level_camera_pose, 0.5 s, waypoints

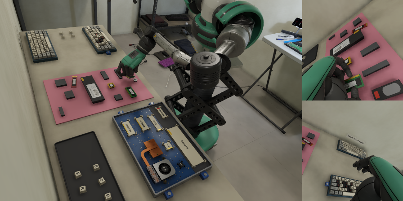R -89 330 1023, 0 100 0, -99 0 -16, 96, tips 15 -12 123, 21 106 124, 4 106 125, -13 107 122, -28 104 102. L -29 586 790, 0 100 1, 80 -1 60, 14, tips 18 -27 106, 18 -67 107, 6 -45 63, -10 -43 56, -22 -42 51. Base. Camera 620, 9 67 73, 99 -14 0
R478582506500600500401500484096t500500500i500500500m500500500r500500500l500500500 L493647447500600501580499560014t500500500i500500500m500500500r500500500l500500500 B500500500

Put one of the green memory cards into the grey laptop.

L493628440500600500580500560000t500494498i500505498r500501500l501501500
